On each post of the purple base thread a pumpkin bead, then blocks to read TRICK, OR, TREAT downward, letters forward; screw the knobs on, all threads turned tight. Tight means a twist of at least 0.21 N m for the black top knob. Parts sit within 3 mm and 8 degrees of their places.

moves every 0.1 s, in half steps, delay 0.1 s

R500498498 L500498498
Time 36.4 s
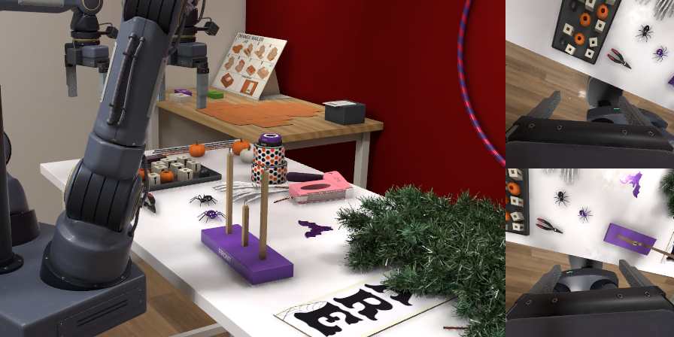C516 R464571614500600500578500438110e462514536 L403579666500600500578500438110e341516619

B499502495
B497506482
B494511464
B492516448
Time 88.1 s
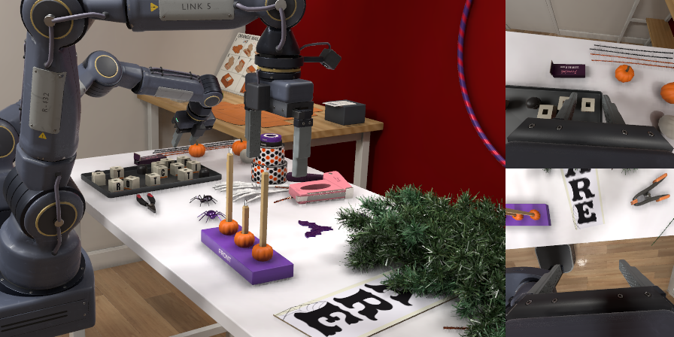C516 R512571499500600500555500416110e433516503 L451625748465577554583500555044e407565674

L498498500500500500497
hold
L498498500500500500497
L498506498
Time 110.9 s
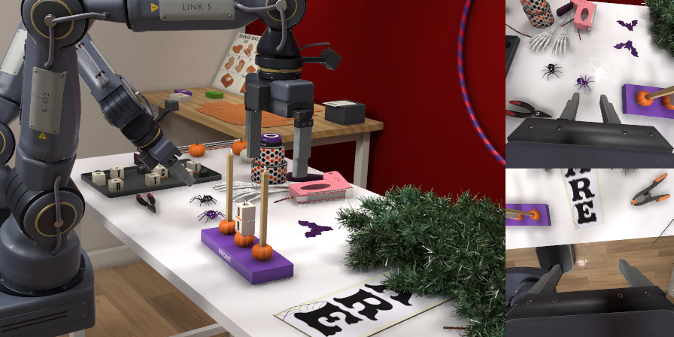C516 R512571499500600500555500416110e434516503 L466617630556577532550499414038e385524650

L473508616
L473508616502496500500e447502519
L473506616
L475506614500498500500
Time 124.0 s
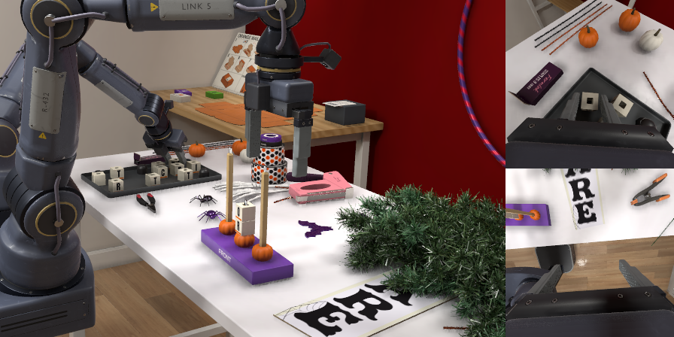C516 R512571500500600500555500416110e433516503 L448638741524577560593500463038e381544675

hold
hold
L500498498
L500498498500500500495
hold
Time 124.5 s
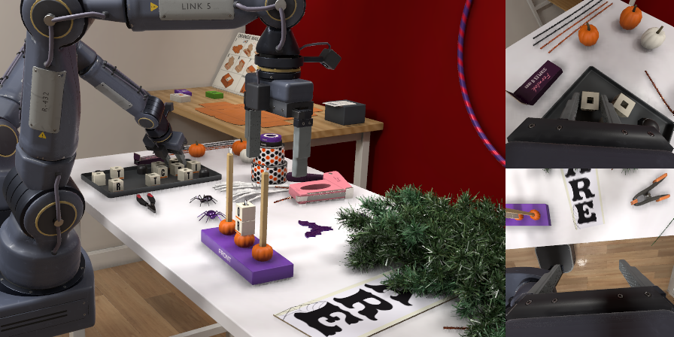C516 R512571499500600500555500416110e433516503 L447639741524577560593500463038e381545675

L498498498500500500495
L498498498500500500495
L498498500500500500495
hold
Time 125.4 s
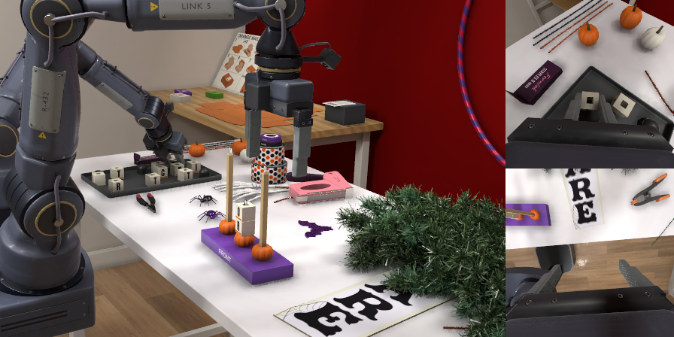C516 R512571499500600500555500416110e433516503 L447639741523577560593500463030e381545675

L498498500500500500504
L498496500
L498480498
L500458498
L502432494500502498500
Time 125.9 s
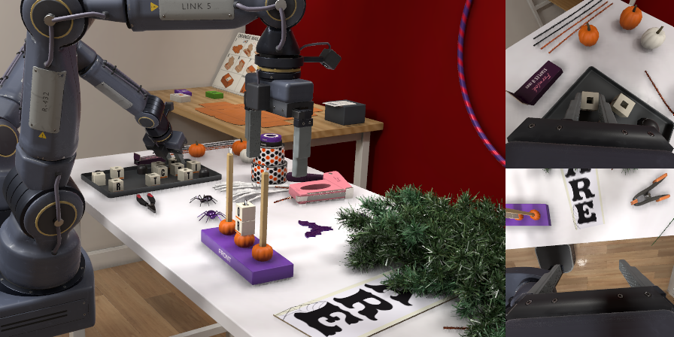C516 R512571500500600500555500416110e433516503 L447638741523577560593500463029e381544675

L503416484
L509424453500506500500
L521438423500510500500
L528452404500514500500
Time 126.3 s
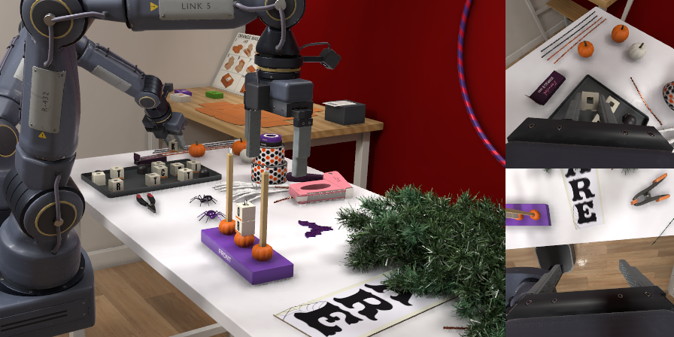C516 R512571500500600500555500416110e433516503 L448623737525577559592500461029e376537670

L530460398500514500500
L530464394500514500500e488472469
L531464392500516500500
L528466396500514500500
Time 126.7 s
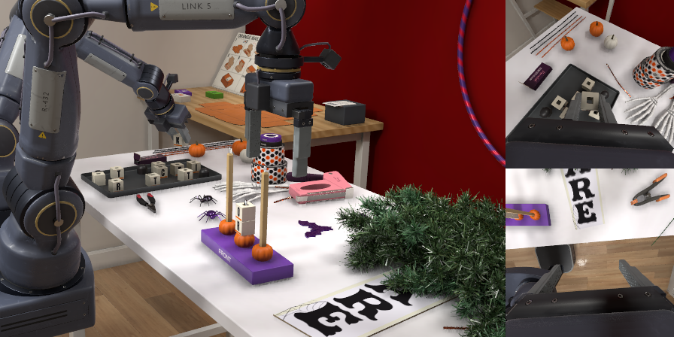C516 R512571499500600500555500416110e433516503 L455615717531576557588500452029e373529662

L530464394500514500500
L530464394500514500500
L530464394498516500500
L529464392498516500500
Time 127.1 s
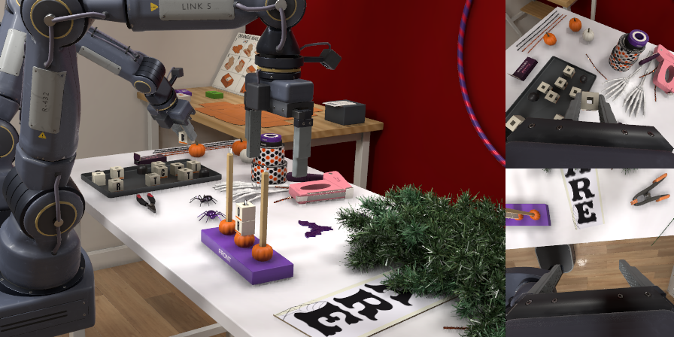C516 R512571499500600500555500416110e433516503 L461608695537576554583500444029e372524655

L528464396500514500500
L528464394500514500500
L530464394500516500500
L530464394500516500500
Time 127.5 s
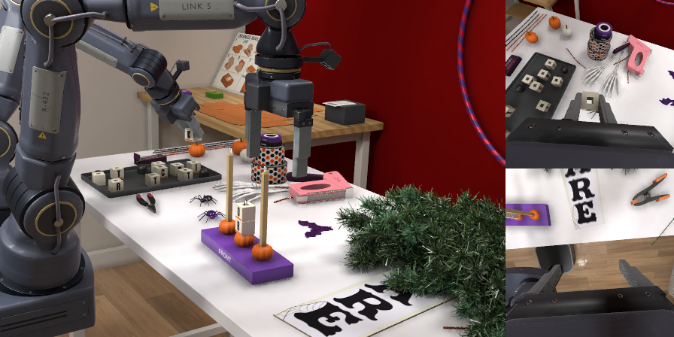C516 R512571499500600500555500416110e433516503 L467600673542576549576500435029e372521650

L530464394500514500500e521500489
L528466394500514500500e525502490
L528466394500514500500
L530462394500516500500
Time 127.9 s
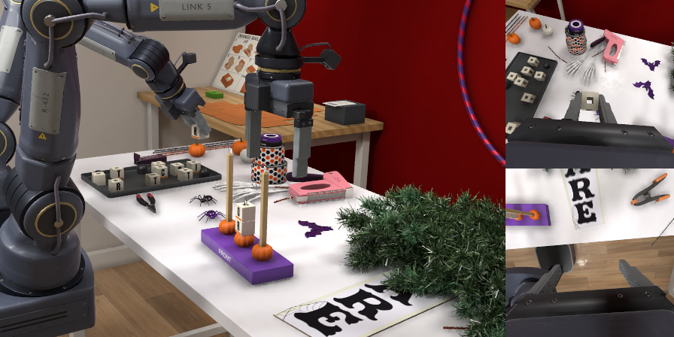C516 R512571499500600500555500416110e433516503 L474593652547576545569500428029e376521647

L528464394498514500500
L530464394498514500500
L530466394500516500500
L532474396500516500500
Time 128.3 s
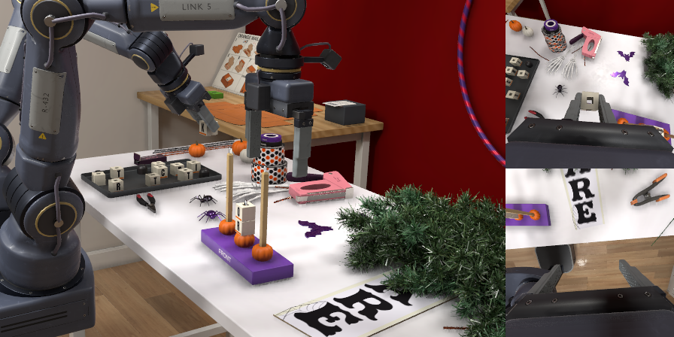C516 R512571499500600500555500416110e433516503 L480586629551577539561500421029e384521643

L536480396500516498500
L540490401500514498500e564516468
L539498411500512498500
L530504436500510500500
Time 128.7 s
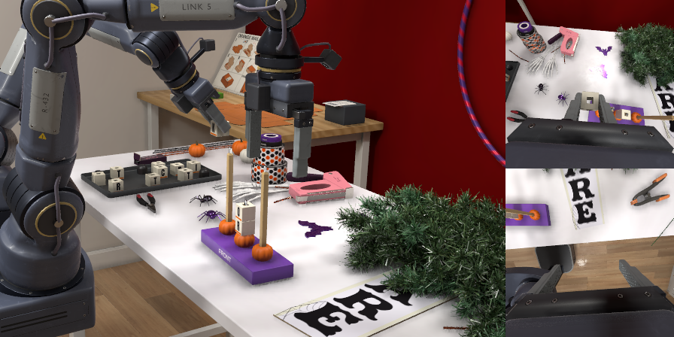C516 R512571499500600500555500416110e433516503 L488582608555577534552500415029e395523636

L521502455
L509500477500504498500
L502500492
hold
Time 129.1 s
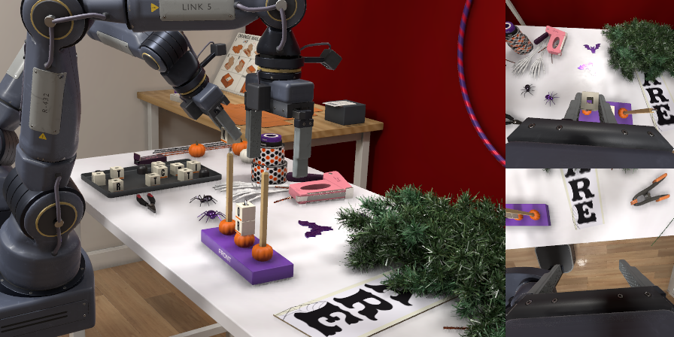C516 R512571499500600500555500416110e433516503 L493583598556577531548500412029e403525632

hold
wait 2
L496498502
L494498502
hold
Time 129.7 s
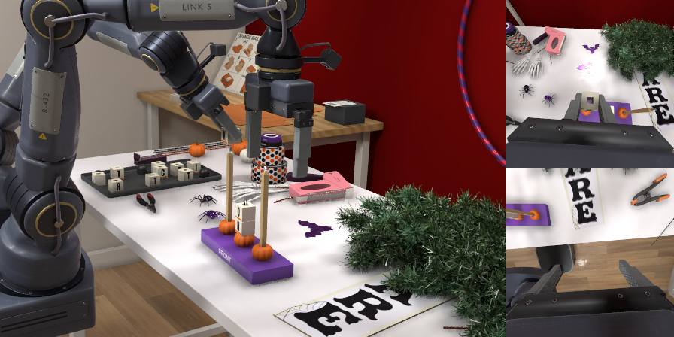C516 R512571499500600500555500416110e433516503 L493583598557576531548500412029e403525632

hold
hold
L498508502500500502500
L496520502
L496526500
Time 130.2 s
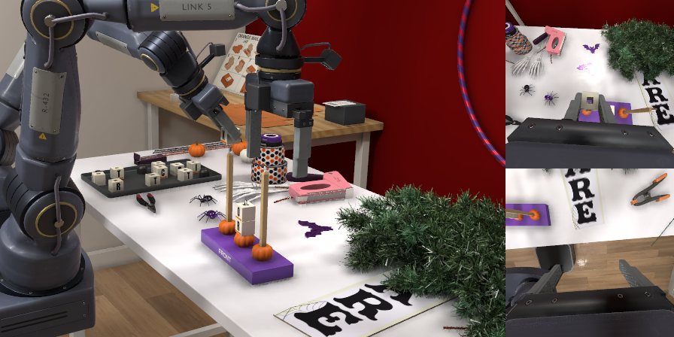C516 R512571499500600500555500416110e433516503 L493583598556577531548500412029e403525632

L496528500498500500500
L498530500
L498538502
L498552500
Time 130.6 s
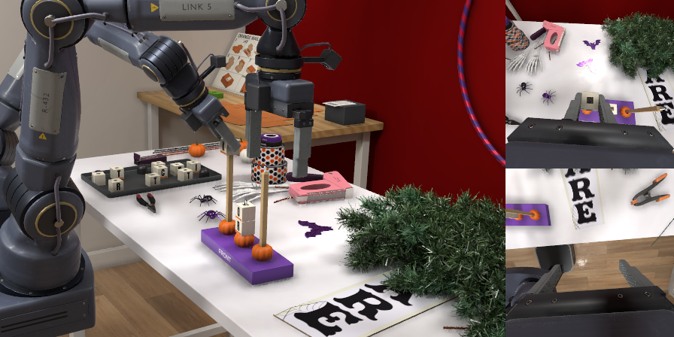C516 R512571499500600500555500416110e433516503 L493590598556577530548500412029e404526632

L496568500e526518500
L496580500e532522500
L496584500e534524498
L498582500
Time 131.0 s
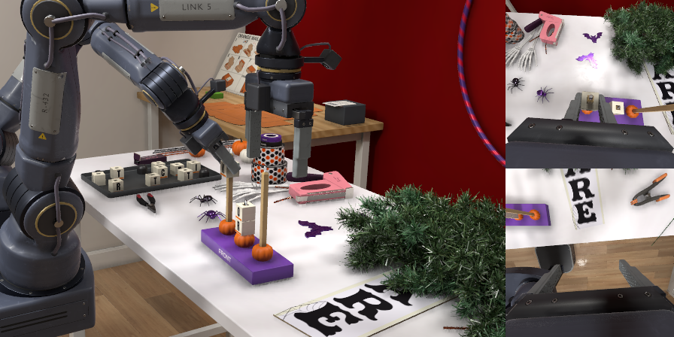C516 R512571499500600500555500416110e433516503 L493605598556577530548500412029e410530632

L496580500
L496570500
L496558500
L496538500
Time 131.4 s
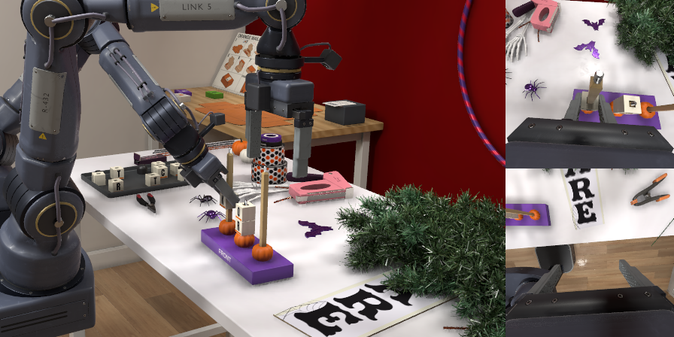C516 R512571499500600500555500416110e433516503 L493621598556577530548500412029e416534630

L496524500
L498510500
hold
hold
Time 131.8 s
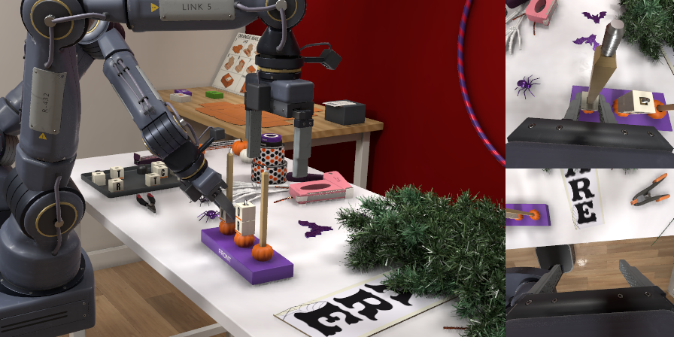C516 R512571499500600500555500416110e433516503 L493625598556577530548500412029e418536629

hold
L496498502500500500510
L496498502500500500509
hold
L498498500
hold
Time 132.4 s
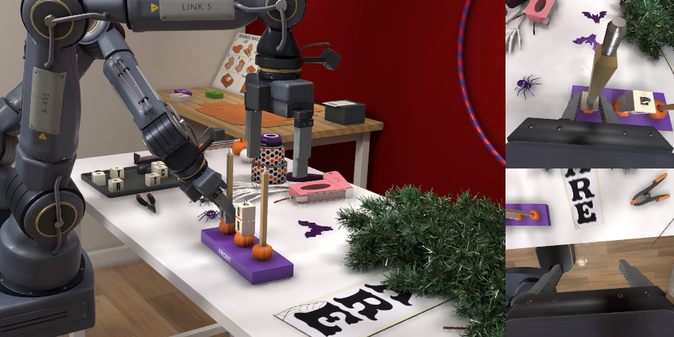C516 R512571499500600500555500416110e433516503 L493625598556577530548500412039e418536629

hold
L488498495
L471494488
L449488481500498500500
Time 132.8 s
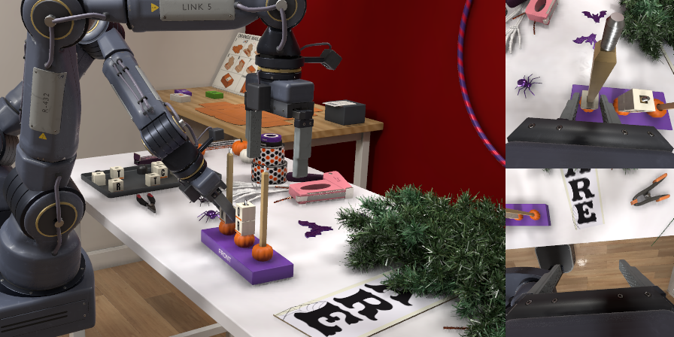C516 R512571499500600500555500416110e433516503 L491625597556577530548500412038e417535629

L425486481500494500500e475476491
L418488505500484500500e470474500
L425492551500474500500e465476514
L437496588502464500500e464480526
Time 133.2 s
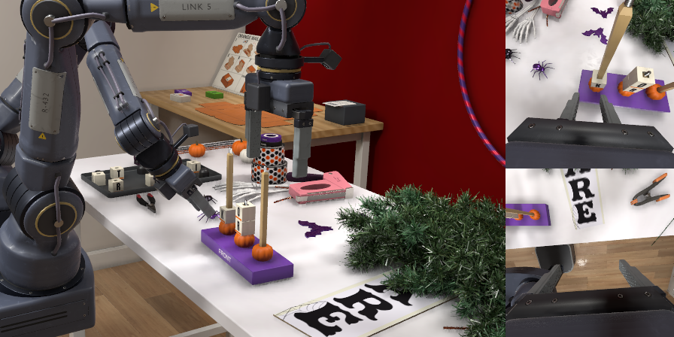C516 R512571499500600500555500416110e433516503 L478623596554577534554500416038e413531628

L448500603502460500500
L456500603500460500500
L460500607500460500500
L464500606500462500500
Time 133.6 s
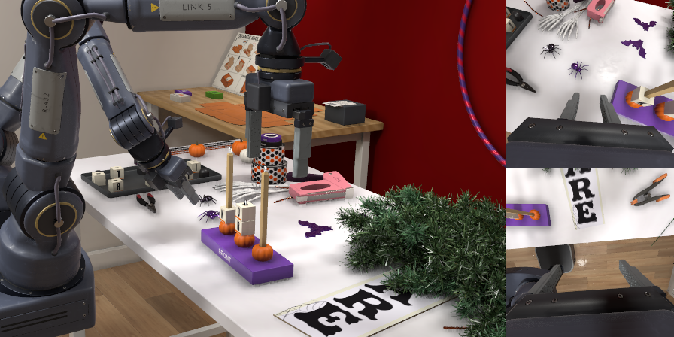C516 R512571499500600500555500416110e433516503 L467623619541577549577500436038e404527635

L467502608500462500500
L468502606500462500500
L468500606502460500500
L466500606502460500500
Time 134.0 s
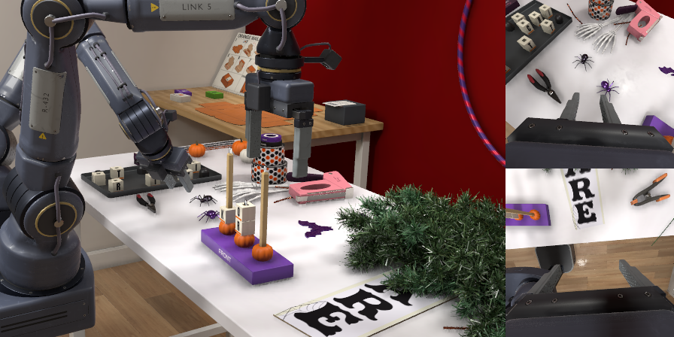C516 R512571499500600500555500416110e433516503 L461624641526577558591500459038e398526641

L466500604500462500500e482506533
L466502604500462500500e484508535
L468502604500462500500
L468500604502462500500
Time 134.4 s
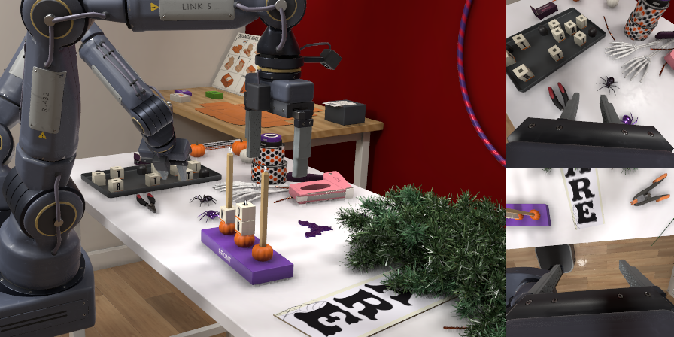C516 R512571499500600500555500416110e433516503 L454624663509577563599500485038e394527648

L468500602502462500500
L466500604500460500500
L468502602500462500500
L468502600500464500500
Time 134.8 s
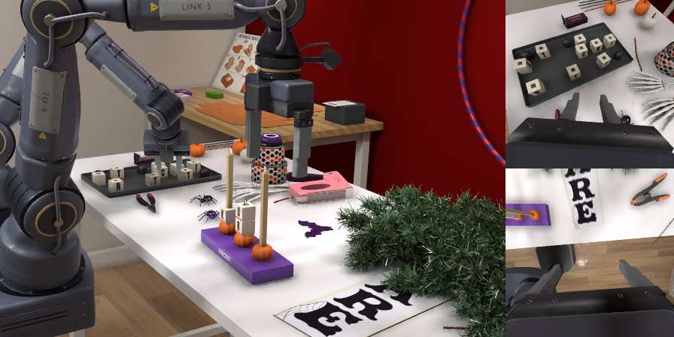C516 R512571499500600500555500416110e433516503 L448625684491577563599500513038e393529653

L468502600502462500500
L466500600502462500500e504528534
L468500600500462500500
L470502594500466500500
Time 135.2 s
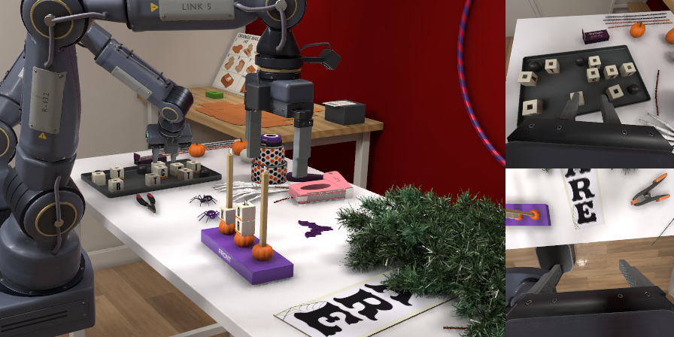C516 R512571499500600500555500416110e433516503 L443625702477577560593500536038e394533657

L473500584502468500500
L478500561502476500500
L485500543500484500500
L491500525500490500500
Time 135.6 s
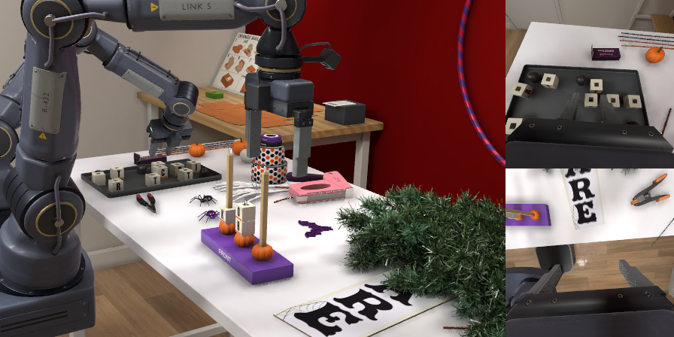C516 R512571499500600500555500416110e433516503 L438626719464577553583501555038e396540664

hold
L498498502
hold
hold
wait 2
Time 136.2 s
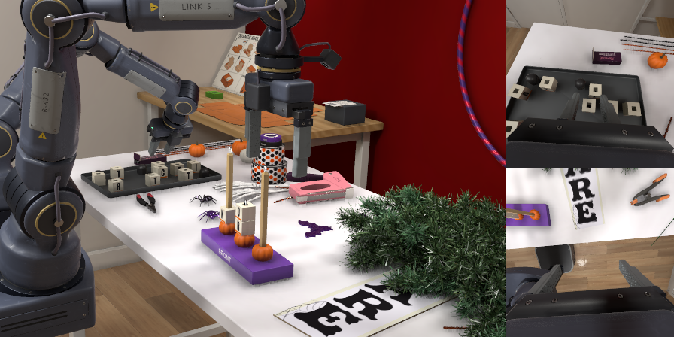C516 R512571499500600500555500416110e433516503 L437625720463577553582501557038e396540664

L500500498
hold
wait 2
L498512500
L498526500
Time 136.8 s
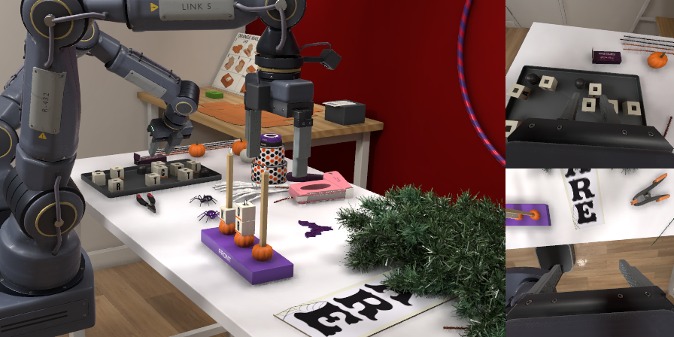C516 R512571499500600500555500416110e433516503 L438626720463577553582500557038e397541664

L498540500
L498544500
L498544498500500498500
L498534498
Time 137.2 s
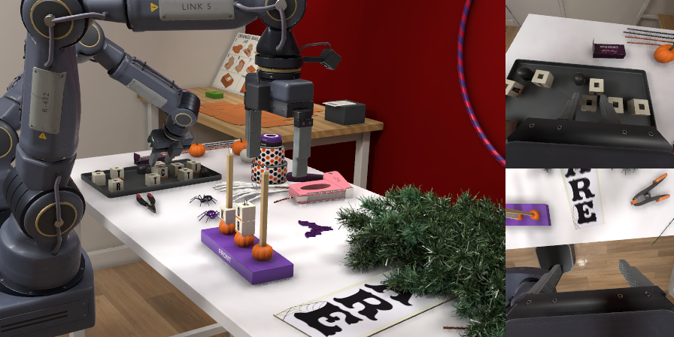C516 R512571499500600500555500416110e433516503 L438635720463577553582500557038e400544666

L498524500
L498516500e505514510
L498508500
hold
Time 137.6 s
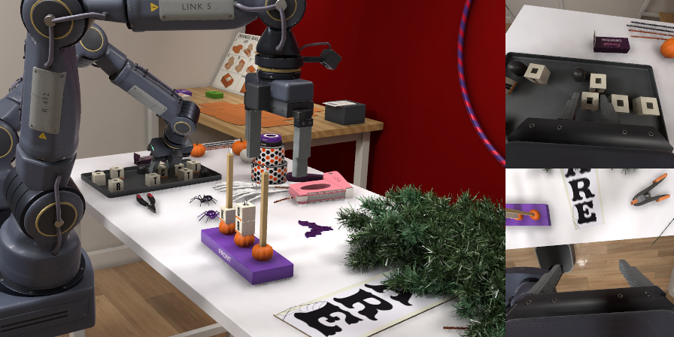C516 R512571499500600500555500416110e433516503 L438639720463577553582500557038e400546667

hold
L498498498500500500495
hold
L498500500500500500495
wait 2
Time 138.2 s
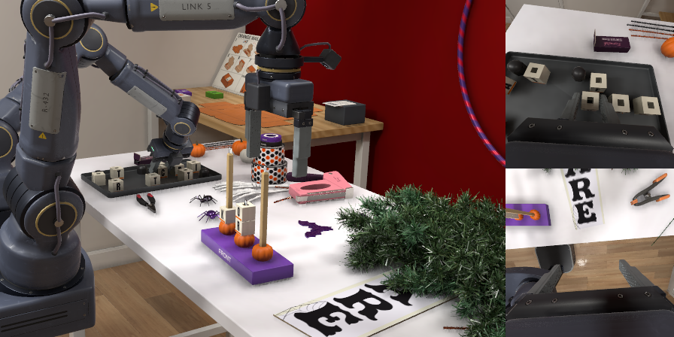C516 R512571499500600500555500416110e433516503 L437639720463577553582500557033e400547667

L498498500500500500495
hold
L500498498500500500495
hold
L498498500500500500495
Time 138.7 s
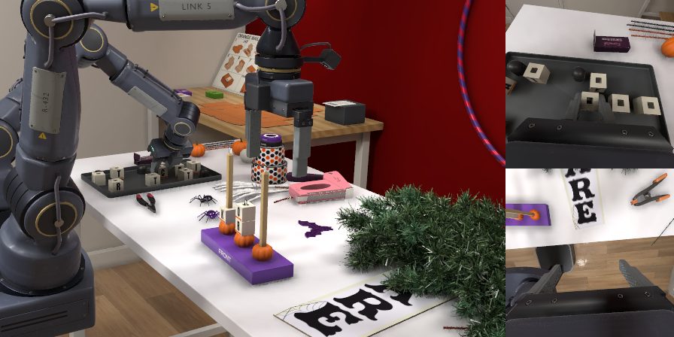C516 R512571499500600500555500416110e433516503 L438639720463577552582500557029e400547667

L498498500
hold
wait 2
L498496500500500500504
L498480500
